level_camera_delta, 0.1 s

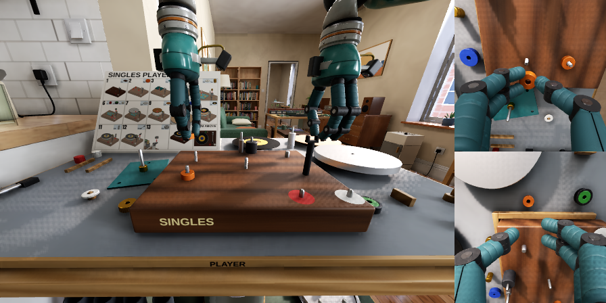R 196 60 311, -1 100 -3, 8 -3 -100, 27, tips 0 -22 146, 12 21 147, -12 21 147. L -75 55 287, 1 100 0, 0 0 -100, 11, tips 0 14 145, 12 -14 147, -12 -15 147. Base. Head 0 19. Camera 178, 0 32 95, 100 0 0

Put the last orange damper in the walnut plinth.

R517532506501480500501t500499500i500500500m500500500 L500500500500500500489t500492498i500505498m500506498 B500500500
